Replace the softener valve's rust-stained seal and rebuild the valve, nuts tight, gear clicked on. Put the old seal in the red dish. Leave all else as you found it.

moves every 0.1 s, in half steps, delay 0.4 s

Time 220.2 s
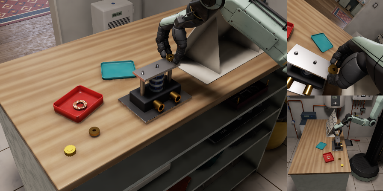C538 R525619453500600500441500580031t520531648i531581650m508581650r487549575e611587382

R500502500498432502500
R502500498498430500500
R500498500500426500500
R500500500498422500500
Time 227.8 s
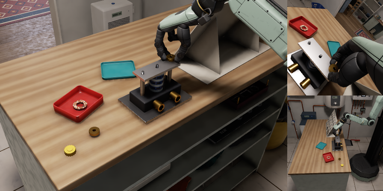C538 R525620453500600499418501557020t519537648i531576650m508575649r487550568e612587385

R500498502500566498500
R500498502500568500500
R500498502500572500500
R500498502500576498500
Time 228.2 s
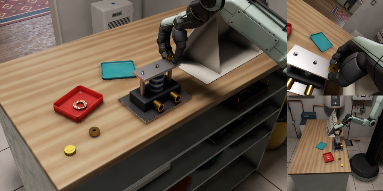C538 R525620453499600499454501589020t520537648i531576650m508574650r487552567e611587382

R500498502500582498500
R500498502498578498500t500514496i499494498m500495498
R502498502498558498500t500503499i500499499m500499499
R502498502498532498500t501500500i500501500m500501500
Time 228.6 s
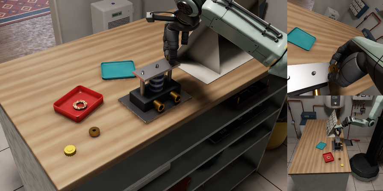C538 R525620453499600500506500600020t520537648i531576649m508574650r487552567e603585384

R502498502498500500500t501500500
R502498500498470500500t501500500i500501500m500501500
R502500500500442500500i500502500m500501500
R502502500500424500500t501498499i500504500m500504500
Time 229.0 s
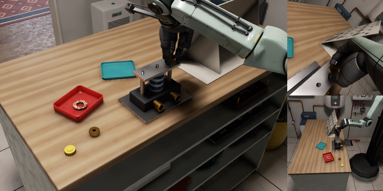C538 R524620453499600500551500586021t519536648i531576649m508575650r487552567e590580388

R502502500500420500500i500503500
R502500500500422500500t500498499i500501500m500502500
R502500500500426502500
R500502498500430502500t499500500m500501500r500499503
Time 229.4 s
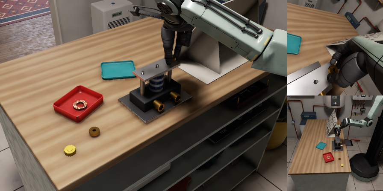C538 R524620453500600500534500594025t520533649i531577649m508576650r487552567e594582387

R500502498500432502500t499500501i500501501r500498506
R500502500500434502500r500499506
R500500500500436502500m500501500r500499507
R500500500500436502500r500499506
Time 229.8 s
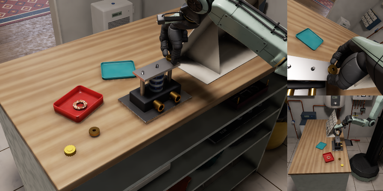C538 R525619453500600500470500595030t520531648i531580649m508579650r487552567e607586383

R500500500498436502500r500498505
R500500500498434500500
R500500500500432500500
R500502500498432502500r500500501
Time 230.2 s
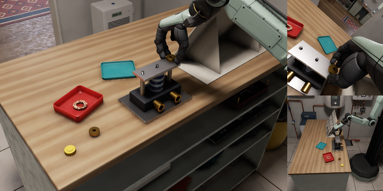C538 R525620453500600500432500573031t519531649i531581650m508581650r487550574e612587382

R502502500498430500500
R502500502498426500500
R500498500498422500500t500502500i500496500m500498500
R498498500498416500500t500505500i500494500m500495500
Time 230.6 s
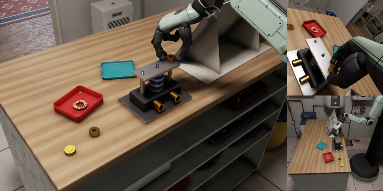C538 R524620453501600501405500532032t519531649i531581650m508581650r487548579e611586388

R500500500498414500500t500505500i500493500m500495500
R500498500498430500500t500505500i500494500m500495500
R500498500496454499500t500502499i499497499m500499499
R500500500498476500500t500511497i498493498m500495498r500500498
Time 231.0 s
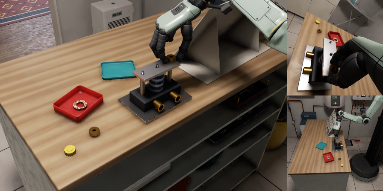C538 R525620453500600501405501469029t520532649i531579650m508580650r487549580e604582399

Rt501519494i498490496m500492496r500500496
Rt501523493i498488496m499490496
R500498500498500498500r500500496
Ri498488496m499490496r500500497
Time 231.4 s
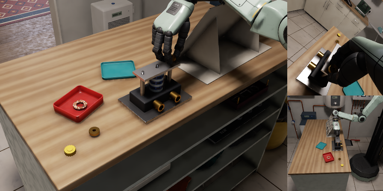C538 R524620453500600500428500430023t520534649i531575651m508577650r487549580e596576411

Rr500500497
R500498500500510500500r500501497
R500498500500526500500
R500498500502550500500r500501497
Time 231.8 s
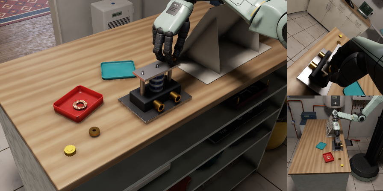C538 R525620453501600500429500429020t520536648i531575650m507576649r487549575e595575412

R500500500502574500500
R500498500500584500500r500501497
R500498500500582502500
R500500500502578502500
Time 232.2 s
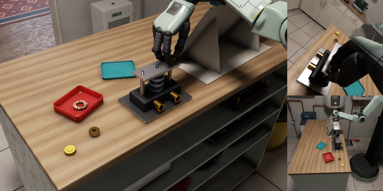C538 R525620453501600500420501440020t519536648i531574650m507576649r487550571e596576410

R500498500502574500500r500501499
R500498502502570500500
R500498502502568500500
R502498502500566500500
